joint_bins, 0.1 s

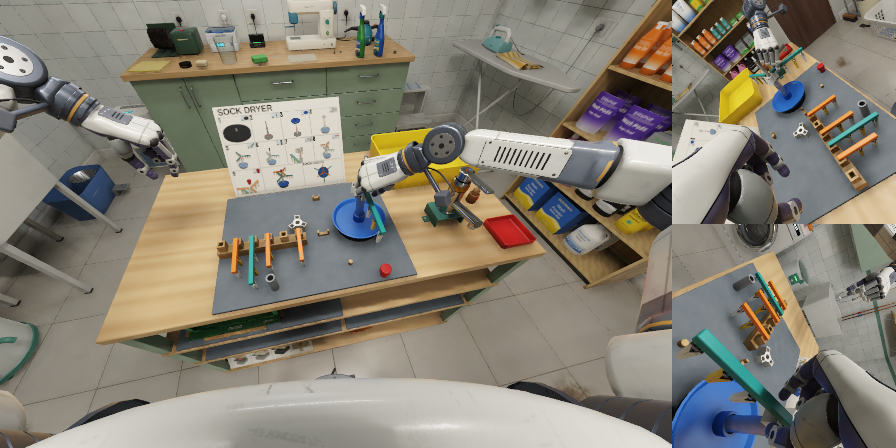R joints 96 50 -102 105 110 -38 -63, 553 -101 184, 43 11 -90, -17 98 4, 15, tips 15 26 124, 15 69 126, 6 43 72, -10 40 63, -22 40 56. L joints 83 65 -64 81 117 -91 -61, 536 363 282, 1 0 -100, -17 99 0, 14, tips 15 -26 124, 15 -68 126, 6 -43 74, -10 -40 66, -21 -39 59. Torso joints 710. Camera 126 -3 595, 63 -2 -78, -4 -100 0

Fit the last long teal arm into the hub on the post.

128 128 128 128 128 128 128 39 128 128 128 128 128 128 128 128 128 128 128 128 129 128 129 128 128 128 128 128 128 128 37 128 128 128 128 128 128 128 128 128 128 128 128 128 128 128 128
